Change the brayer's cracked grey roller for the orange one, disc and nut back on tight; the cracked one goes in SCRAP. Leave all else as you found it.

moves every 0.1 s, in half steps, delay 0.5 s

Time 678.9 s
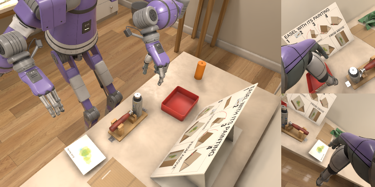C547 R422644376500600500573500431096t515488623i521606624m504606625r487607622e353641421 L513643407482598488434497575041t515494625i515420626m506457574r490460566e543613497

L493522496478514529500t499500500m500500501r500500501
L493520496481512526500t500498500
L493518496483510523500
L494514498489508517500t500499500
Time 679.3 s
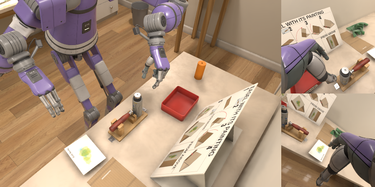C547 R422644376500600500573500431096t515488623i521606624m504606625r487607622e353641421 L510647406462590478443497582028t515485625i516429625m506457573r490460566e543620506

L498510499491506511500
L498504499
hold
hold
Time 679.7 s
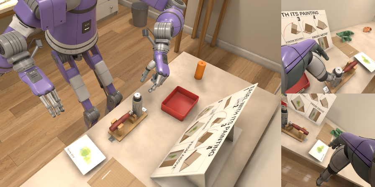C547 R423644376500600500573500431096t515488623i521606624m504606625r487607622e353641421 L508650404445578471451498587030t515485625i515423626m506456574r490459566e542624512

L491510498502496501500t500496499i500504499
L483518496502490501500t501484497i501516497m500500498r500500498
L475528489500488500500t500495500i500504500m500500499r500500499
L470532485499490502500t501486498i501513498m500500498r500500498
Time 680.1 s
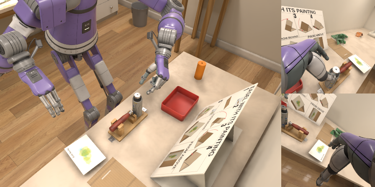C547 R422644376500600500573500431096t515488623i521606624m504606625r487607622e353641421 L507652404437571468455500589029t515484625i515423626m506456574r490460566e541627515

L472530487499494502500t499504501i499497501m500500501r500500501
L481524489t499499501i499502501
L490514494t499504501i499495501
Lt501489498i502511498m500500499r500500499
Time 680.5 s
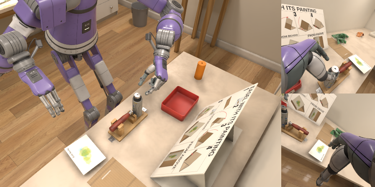C547 R423644376500600500573500431096t515488623i521606624m504606625r487607622e353641421 L505655403438571466451499587016t515476623i516432624m506456573r490459565e539631514

Lt503473491i504526491m500500497r500500497
Lt500497501i500503501m500500501r500501500
Lt501490498i501508498m500500501r500501500
Lt503476491i504522491m500500498r500500498
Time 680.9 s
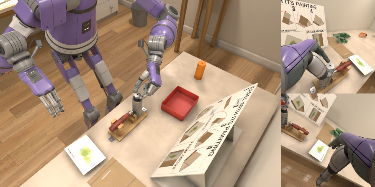C547 R422644376500600500573500431096t515488623i521606624m504606625r487607622e353641421 L500660401439570463448500585015t515474624i515433625m506457573r490460566e536635512

Lt504464483i506534483r500500497
Li506533483r500500497
Lt504464483i506535482m500500497r500500497
L499500502500494500500i506535482m500500497
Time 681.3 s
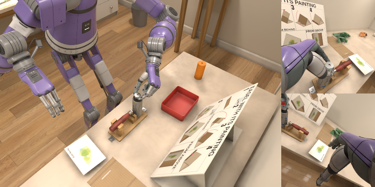C547 R422644376500600500573500431096t515488623i521606624m504606625r487607622e353641421 L500661400439570463448500585009t515470624i516436625m507457573r490460565e535635512

L499500502500486500500m500500497r500499497
L497500500500480500500t505464483m500500497r500499497e489518501
L499500502500478500500
L499500502500480500500m500500497r500499498
L499502502501482498500
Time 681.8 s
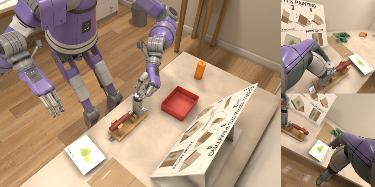C547 R422644376500600500573500431096t515488623i521606624m504606625r487607622e353641421 L500661400439570463447500585007t515469624i516437625m507457569r490460561e535636512

L500502500501480498500
L499502502500480500500t509465483m500499499r500499499
L500502500498480499500
L500502500498480499500
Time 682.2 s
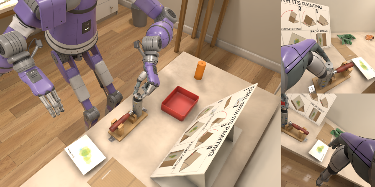C547 R422644376500600500573500431096t515488623i521606624m504606625r487607622e353641421 L499661401444570456438499578007t513468624i516436625m507456566r490459558e533639512

L500502500500480500500
L500502500500478500500
L500502500498478499500t511466484r500499500
L499502502498480499500
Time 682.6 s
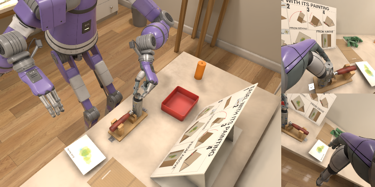C547 R422644376500600500573500431096t515488623i521606624m504606625r487607622e353641421 L499661401450571450428499569007t511468623i516436625m507456564r490458556e530643512

L499502502501480498500
L500500500501482498500
L498500499500488500500
hold
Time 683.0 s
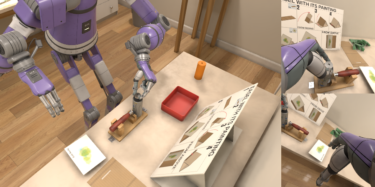C547 R422644376500600500573500431096t515488623i521606624m504606625r487607622e353641421 L499661401458571443419499559007t511467623i516436625m507456563r490457556e525648511

hold
hold
L498498499505500497500t506468486i506533484m500499499e509490487
L498498499515500492500t505474490i504527489
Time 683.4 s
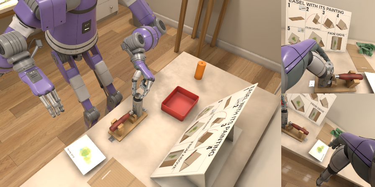C547 R422644376500600500573500431096t515488623i521606624m504606625r487607622e353641421 L499661401467571438412499547007t515468624i516436625m507456563r490457556e521651509

L498496496524500487500t505478492i504523491
L497496495531500485500t504481494i503520493
L497496495534500484500t504483495i502518494
L497496495536500483500t503484495i501516494
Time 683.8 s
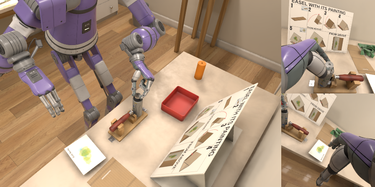C547 R423644376500600500573500431096t515488623i521606624m504606625r487607622e353641421 L499661401468571437411499545007t516468624i516436625m507456563r490457556e520652508

L497496495536500483500t502485495i502515495
L495496493536500483500t502486496i502514496e493462434
L495498493536500483500t501486496i502513496
L495498493536500483500t501487496
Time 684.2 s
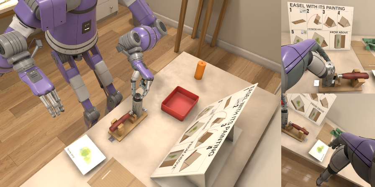C547 R423644376500600500573500431096t515488623i521606624m504606625r487607622e353641421 L499661400476584452411500545009t517469624i516436625m507455562r490457556e521647496

L495500493536500483500i502512496e485460440
L498500493534498484500e487456444
L497500495522486490500t501488497e488462456
L497500497507468498500t500488497e505438460
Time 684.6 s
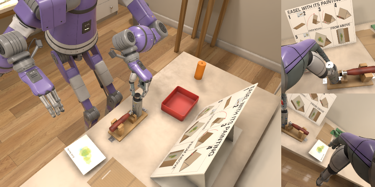C547 R423644376500600500573500431096t515488623i521606624m504606625r487607622e353641421 L499660400486595472411500545009t518470624i515436625m507455562r490457556e520642486

L498502499502442501500e514390446
L501502498500420500500t502488497e496370434
L503500500500408500500e469392437
L502500501500406500500e453420447
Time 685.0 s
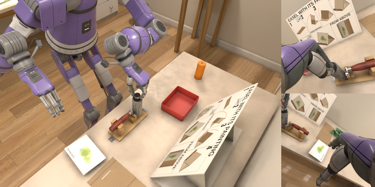C547 R422644376500600500573500431096t515488623i521606624m504606625r487607622e353641421 L499660400498600497410500544010t517470624i516436625m507455562r490457556e517633473

L500500500502406501500e444442455
L500500500502412501500t502490498i501509498e445464466
L500500500500428500500t500497499i500503499e454478474
L500500500500452500500t500501500i500499500
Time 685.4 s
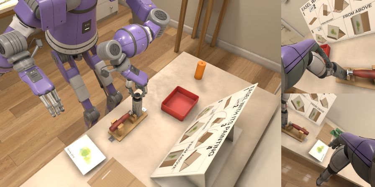C547 R423644377500600500573500431096t515488623i521606624m504606625r487607622e353641421 L499660400500600500400500507010t515470624i516436625m507455562r490457556e517614462

L500500500500482500500t500501500i500499500
L500500500500506500500t500502500i500498500e502492501
L500502500500530500500t500502500i500498500e518490507
L500502500502552501500t500507500i500494500m500501502r500501501e533498517
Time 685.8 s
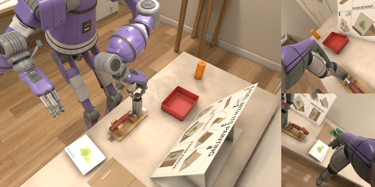C547 R422644376500600500573500431096t515488623i521606624m504606625r487607622e353641421 L499660400500600500418500443010t516470624i516436625m507455562r490457556e506601452

L502502501502576501500i500494500m500502506r500502505e550506527
L500498500499596502500i500496500m500502507r500501505e564502536
L500500500499606502500m500501507r500501505e572510545
L500498500500606500500i500499500m500500506r500501505
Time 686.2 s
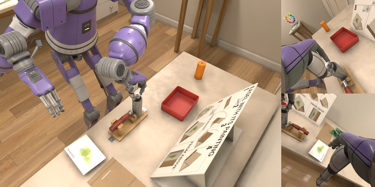C547 R423644376500600500573500431096t515488623i521606624m504606625r487607622e353641421 L499660400500600500429500429013t515472624i515434625m507455562r490457556e503599451

L500500500500608500500r500501504
L499500502500608500500m499500503r500501504e571490565
L499500502499606502500
L499502502499606502500
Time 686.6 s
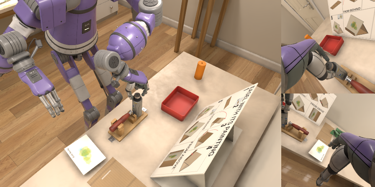C547 R422644376500600500573500431096t515488623i521606624m504606625r487607622e353641421 L499661400499600500403499474021t515478624i515428625m507457567r490458560e513599456

L502502501499608502500e554480569
L502500501502606501500
L502500501502600501500
L501500498500590503500e518478531
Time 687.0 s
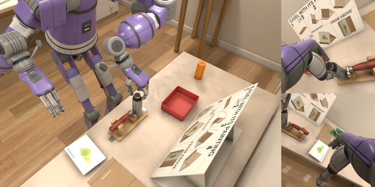C547 R422644376500600500573500431096t515488623i521606624m504606625r487607622e353641421 L499660400500600501419500558022t515479624i515427625m506457574r490459565e531598471

L501500498500582503500t500495500i500504500e507468514
L503498497499572502500
L503498497499568502500t500495500
L501502498499566502500t499495500i499503500
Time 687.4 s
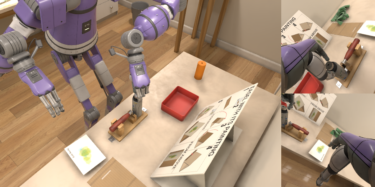C547 R422644376500600500573500431096t515488623i521606624m504606625r487607622e353641421 L499660400500600501475499597022t515479624i516427625m506457574r490460566e538594481

L501500498499564502500i499503500
L498500499500554500500t500496500i500504500
L497500500500534500500t500496500i500504500
L497500500500518500500t501500500i500504500
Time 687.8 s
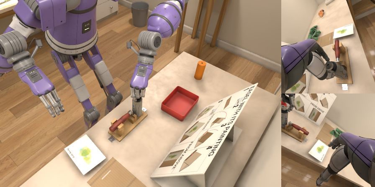C547 R422644376500600500573500431096t515488623i521606624m504606625r487607622e353641421 L499660400501600501535499594018t515476624i516429625m506457574r490460566e541590485

L500500500500508500500t500500499i500504500
Li500505500
Lt500496499i500502499
Lt501490498i501506498m500499499r500500498
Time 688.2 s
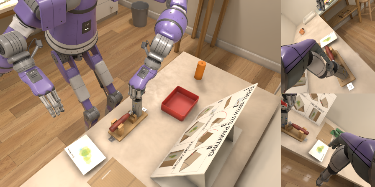C547 R423644376500600500573500431096t515488623i521606624m504606625r487607622e353641421 L499660400500600500571500570012t515471625i515432625m506457574r490460566e540598484

Lt501485497i501510497m501500497r500500497
Li502512497
Lm500500497r500500497
L503500500i502512496m500500497r500500497
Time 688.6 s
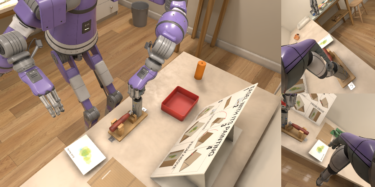C547 R422644376500600500573500431096t515488623i521606624m504606625r487607622e353641421 L499660400500600500577500564011t515472624i515436626m506457574r490460566e539599483

Lt501487496m500500497
Lm500500497r500500497
hold
Lm500500497r500499497
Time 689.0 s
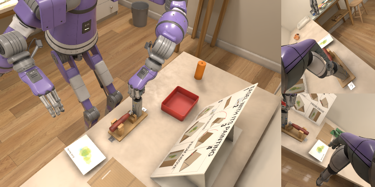C547 R423644376500600500573500431096t515488623i521606624m504606625r487607622e353641421 L499660400500600500577500564009t515470624i515436625m507457571r490460563e539599483

L500500500500488500500
L500500500500472500500m500500497r500499498
L500500500500454500500e509456511
L500500500500442500500
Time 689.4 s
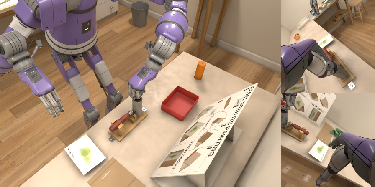C547 R422644376500600500573500431096t515488623i521606624m504606625r487607622e353641421 L499660400500600500577500564008t515469624i516436625m507457568r490460560e539599483

L499500502500438500500m500499499r500499499
L497502503500436500500e502480504
L499502502502430501500e503530505
L501500498500428500500e503550505
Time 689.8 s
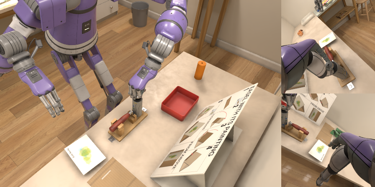C547 R422644376500600500573500431096t515488623i521606624m504606625r487607622e353641421 L499660400500600500568500574008t514469624i516436625m507456565r490458557e540598484

L503500497500418500500
L501500498500404500500
L501500498498398499500t503488497m500499499r500499500e467520449
L501500498498396499500
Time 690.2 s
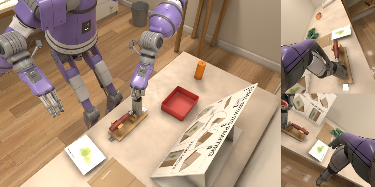C547 R422644376500600500573500431096t515488623i521606624m504606625r487607622e353641421 L499660400500600500529500596009t514469624i516436625m507456563r490458556e540588485

L500500500501396498500e445518429
L500500500503394500500e437510426
L498500499501394498500
L500500500501396498500e430520438
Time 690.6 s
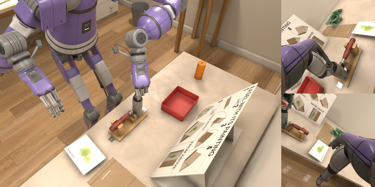C547 R422644376500600500573500431096t515488623i521606624m504606625r487607622e353641421 L499660400499600500467499595009t514469624i516436625m507455563r490457556e539597483

L499500502501396498500
L499502502502394501500e429516450
L499502502502398501500e432488453
L500500500501400498500t503488497i501511497e434468457
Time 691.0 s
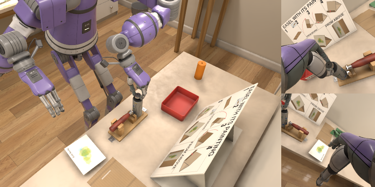C547 R422644376500600500573500431096t515488623i521606624m504606625r487607622e353641421 L499660400499600500411500546010t515470624i516436625m507455562r490457556e529600469

L500500500501414498500t501495499i500505499e443472468
L500500500500442500500t499500500i500499500e463486479
L501498498500472500500t500501500
L500500500500500500500t500502500i500498500
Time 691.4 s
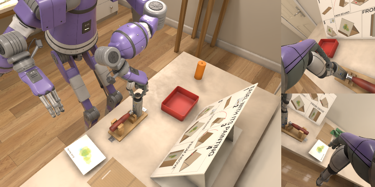C547 R422644376500600500573500431096t515488623i521606624m504606625r487607622e353641421 L499660400499600500404499473010t514470624i516436625m507455562r490457556e514604458

L500500500500524500500t501502500i500498500
L500502500500544500500t501504500i500496500
L502500501500570500500t501507500i500494500m500501505r500502504e546498523
L500500500500592500500m500501506r500501505e561504536
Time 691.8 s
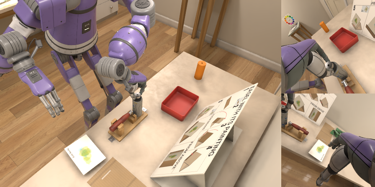C547 R422644376500600500573500431096t515488623i521606624m504606625r487607622e353641421 L499660400500600500431500428011t513471624i515435625m507455562r490457556e503599451

L500500500499604502500m500500506r500501505e570512544
L500500500499606502500m500500506r500501505e571508550
L500500500500606500500m500501505r500501504
L500500500500608500500m500501504r500501504
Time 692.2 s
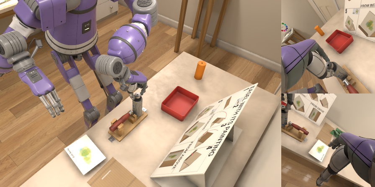C547 R422644376500600500573500431096t515488623i521606624m504606625r487607622e353641421 L499660400500600500413500451018t514475624i515430625m507455563r490457557e508598453

L499500502500610500500m500501503r500501502
L500500503500606500500
L502500501502608501500
L500500500500608503500e548484570
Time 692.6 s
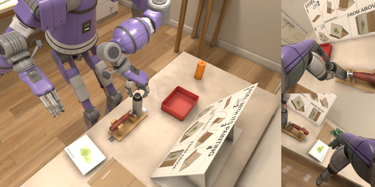C547 R422644376500600500573500431096t515488623i521606624m504606625r487607622e353641421 L499660400500600500401500516023t515479624i515427625m507456571r490459563e519600460

L500500500500602503500
L500502500500590503500
L501502498500584503500t500496500i500503500e510470516
L503500497499576502500t500495500i500504500
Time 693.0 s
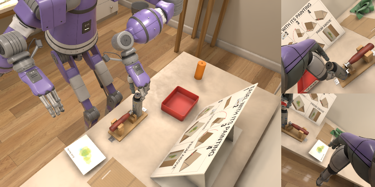C547 R422644376500600500573500431096t515488623i521606624m504606625r487607622e353641421 L499660400501600501451500587022t515479624i515427625m507457574r490460566e536596477

L504496495499568502500t500495500
L503498497500564500500t500496500i500504500
L501500498500562500500t500496500i500504500
L500502500500558500500t500496500i500504500
